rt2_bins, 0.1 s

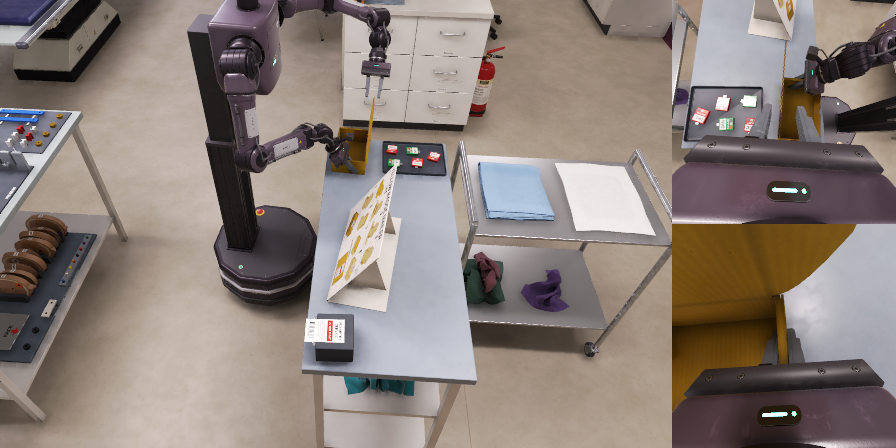R 440 -60 843, 63 0 -78, -1 -100 0, 9. L 482 103 1092, -2 -64 -77, -100 1 2, 35. Base. Camera 576 -1607 2181, -9 68 -73, 99 14 1

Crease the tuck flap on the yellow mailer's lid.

0 128 128 128 128 128 128 255 128 128 128 128 128 128 174 128 128 128
